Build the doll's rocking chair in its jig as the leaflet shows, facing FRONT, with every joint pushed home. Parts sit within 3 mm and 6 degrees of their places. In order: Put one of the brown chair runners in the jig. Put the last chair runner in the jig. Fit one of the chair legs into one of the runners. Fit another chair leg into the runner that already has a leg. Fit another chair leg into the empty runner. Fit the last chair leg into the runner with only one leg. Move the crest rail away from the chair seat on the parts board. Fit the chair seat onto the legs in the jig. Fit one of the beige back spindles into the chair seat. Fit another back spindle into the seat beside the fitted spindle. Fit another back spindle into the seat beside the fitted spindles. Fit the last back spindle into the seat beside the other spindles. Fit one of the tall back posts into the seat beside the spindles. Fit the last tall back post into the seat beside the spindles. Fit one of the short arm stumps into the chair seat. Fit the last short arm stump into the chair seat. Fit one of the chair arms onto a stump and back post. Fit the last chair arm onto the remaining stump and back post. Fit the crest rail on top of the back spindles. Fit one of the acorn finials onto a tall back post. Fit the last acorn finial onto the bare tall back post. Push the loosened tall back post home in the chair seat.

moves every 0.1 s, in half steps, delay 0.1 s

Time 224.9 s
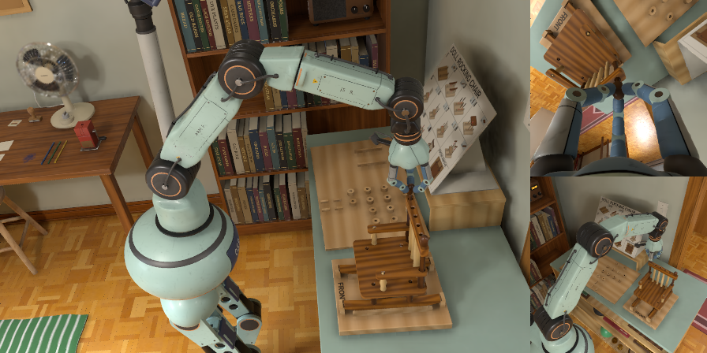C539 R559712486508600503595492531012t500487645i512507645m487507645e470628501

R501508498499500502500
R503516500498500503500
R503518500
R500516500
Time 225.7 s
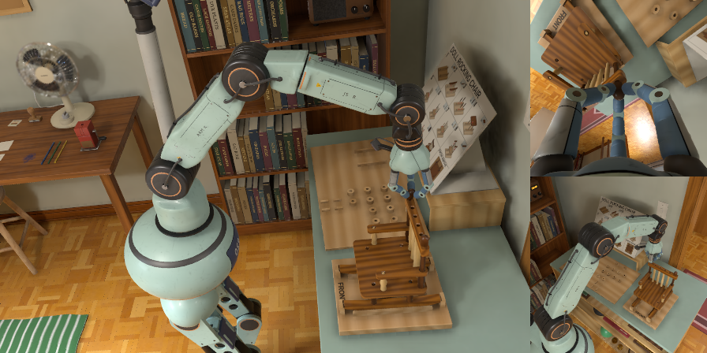C539 R559717485507600502595493531012t500487645i512507645m487508645e472630501

hold
hold
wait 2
R500506500
R500500500
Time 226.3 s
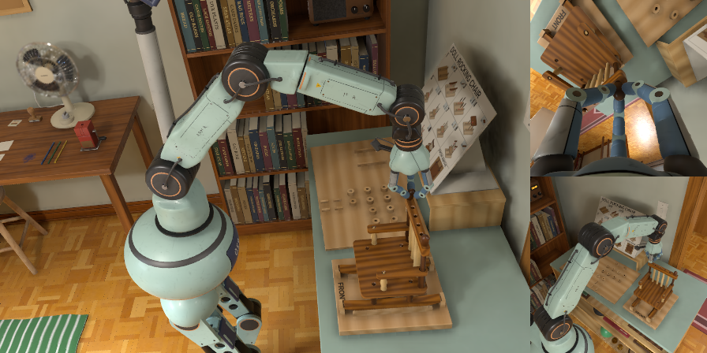C539 R559717485507600501595493531012t500487645i512507645m487508645e472630501

R500494500
R497488500
hold
R500496500i479488486m520487487
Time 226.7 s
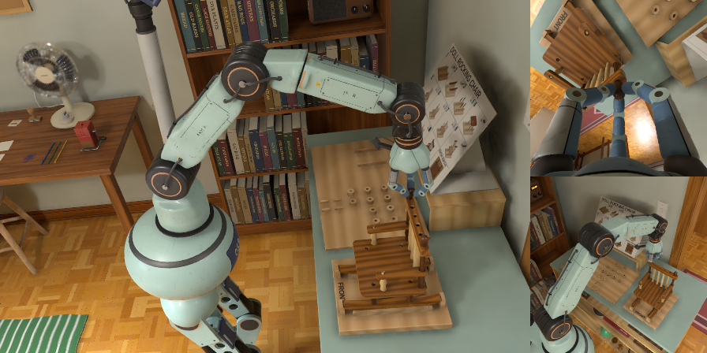C539 R559715485507600502595493531012t500487645i513507645m488508645e472629502

hold
hold
hold
R500490500502500501500
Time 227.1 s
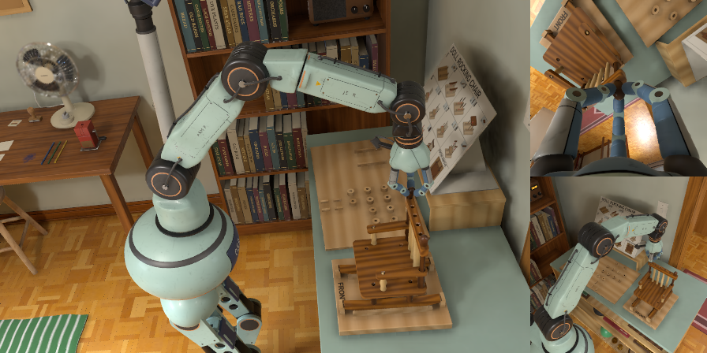C539 R559715485507600502595493531012t500487645i512507645m487508645e472629501

R498484499
R498484499502498501500
R497488500
hold
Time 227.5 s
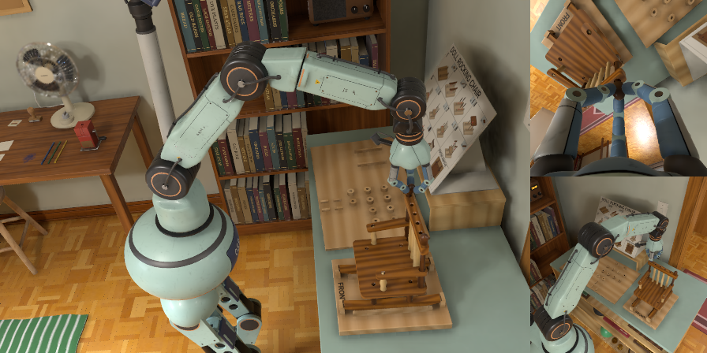C539 R559712485506600503595494532012t500487645i512507645m487508645e472629501

hold
hold
hold
R500494500
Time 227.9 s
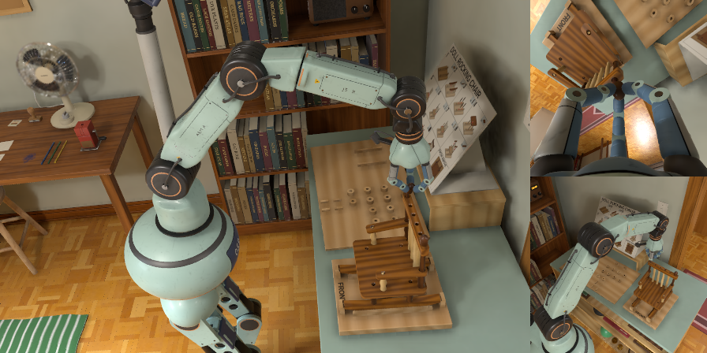C539 R558712485506600503595494532012t500487645i512507645m487508645e471629501

R500488500498500499500
R496488499496500492500
R492494501493502482500
R487496500490502474500
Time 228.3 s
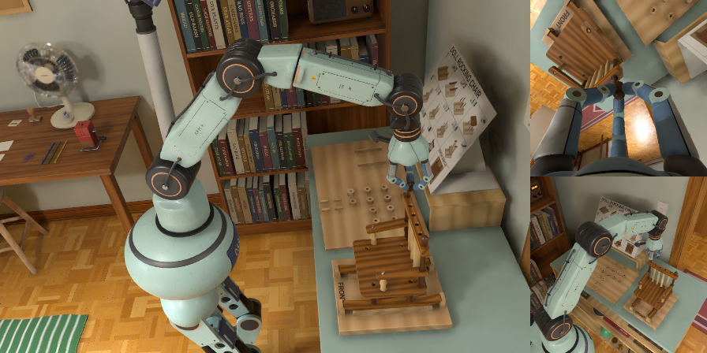C539 R558710485510599501594490532012t500487645i512507645m487508645e470627502

R484498501489502471500
R486502502491502473500
R489504501491500475500
hold
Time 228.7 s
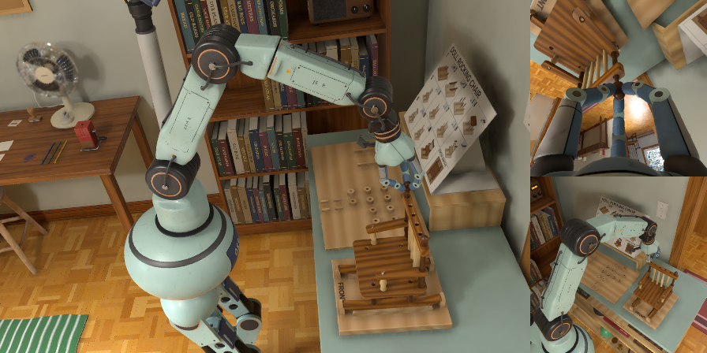C539 R556710485530595493591474532012t500487645i512507645m487508645e458619505

R497500500498500496500
R500502500t500515492i478488486
hold
hold
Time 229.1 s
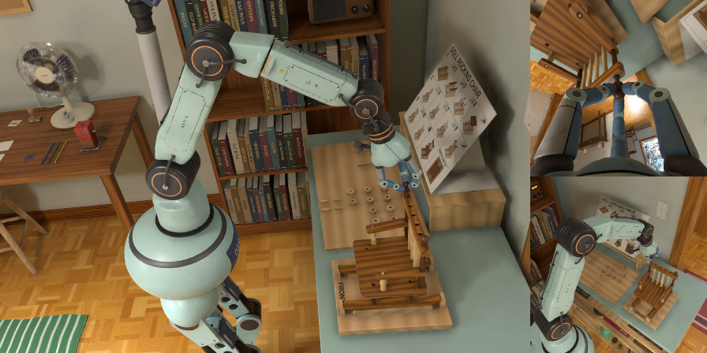C539 R556710485534594492590471533012t500487645i512507645m487508645e455617506

R501504498
R502508497
R501510498
R500510500
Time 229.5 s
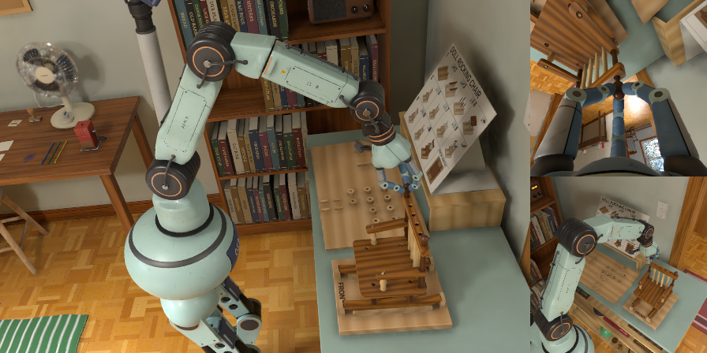C539 R556711485534594492590471533012t500487645i512507646m487507645e455617506

R502512501
R502512501
R500512500
R500508500
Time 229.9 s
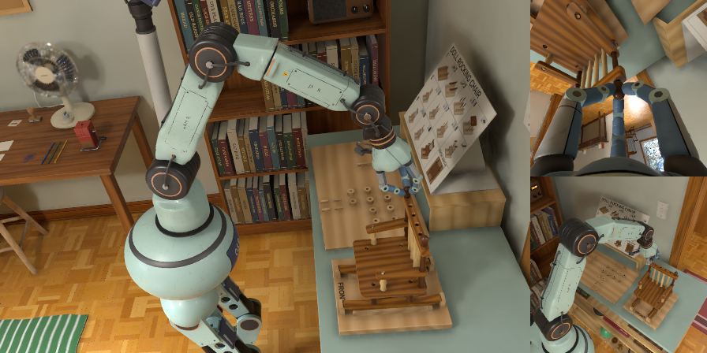C539 R556714485534594492590471533012t500487645i512507646m487507645e456618505

R500504500
R500502500
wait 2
Rt500512494i484491490m516491491
Rt500504498i494497497m506497497
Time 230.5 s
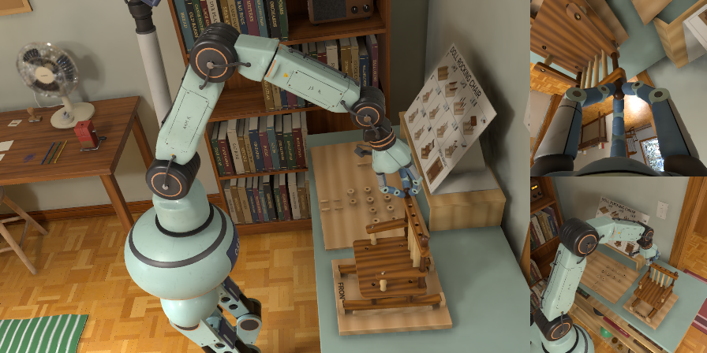C539 R556715485534594492590471533012t500487645i512507646m487507645e457618505

Rt500499500i501500500m499500500
Rt500497500i503502500m497501500
Rt500495500i504502500m496502500
hold
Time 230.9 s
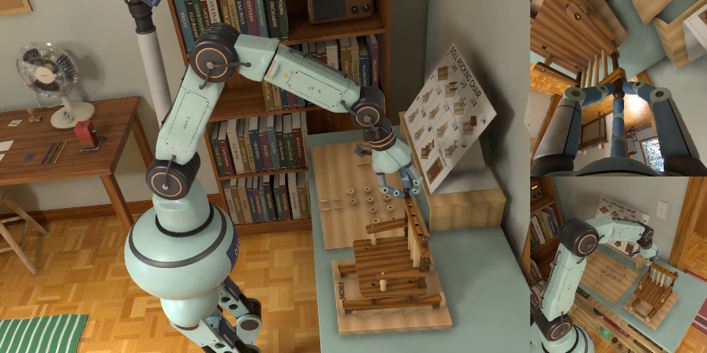C539 R556715485534594492590471533016t500485646i514508646m485508646e457618505

Rt500497500i503502500m498501500
Rt500497500i503502500m499501500
Rt500497501m499501501
Ri502501501
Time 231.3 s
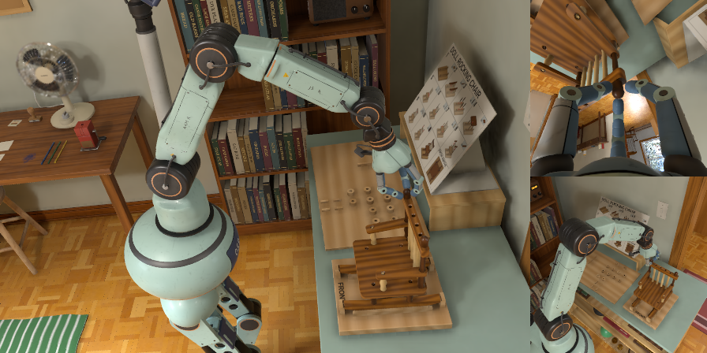C539 R556715485534594492590471533024t500481645i517510646m482510646e457618505

R500498500m499501501
R497484500m499501500
R494470501t500499500
R492464504
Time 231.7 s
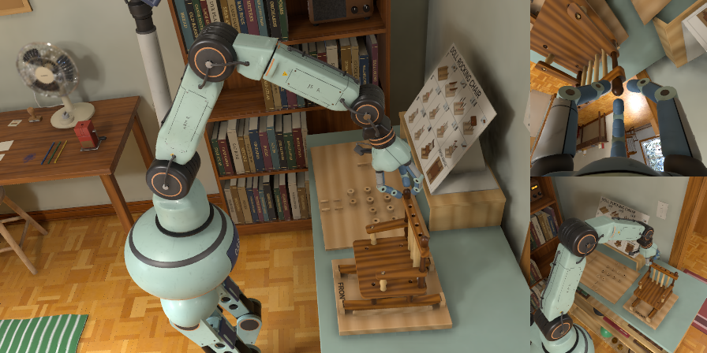C539 R556712485534594492590471533028t500478646i519511647m481511647e456618505

R488466506500500503500
R476480514498498506500
R462498523494498511500
R456518531491498518500
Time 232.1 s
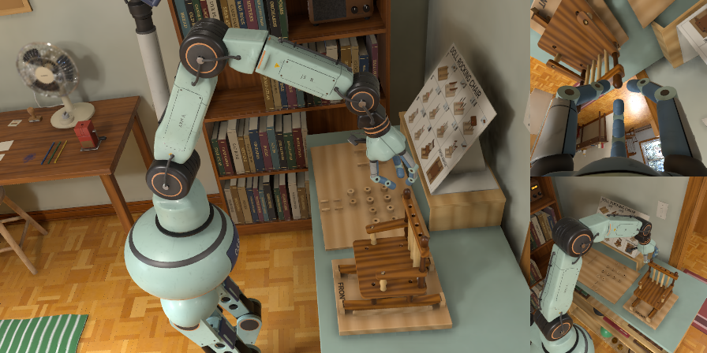C539 R551707487531595491590474534029t500477646i519511647m481511646e452615507

R459534537487496523500
R476550532482496527500
R490560525476498527500
R503564522472498526500
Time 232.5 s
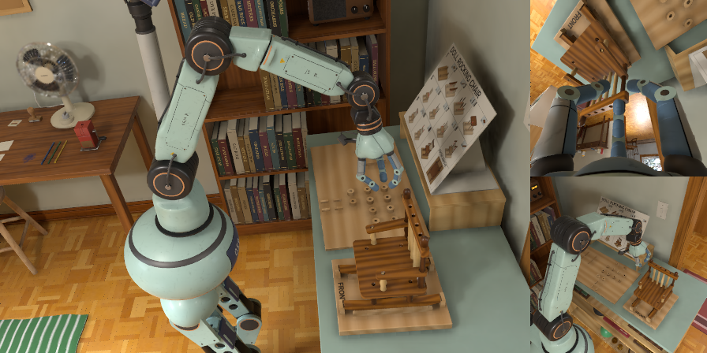C539 R544715494515597480592494538029t500477646i519511647m481511646e454616510

R513562520469496524500
R518564516465496519500
R520566513463496515500
R524566511464496510500
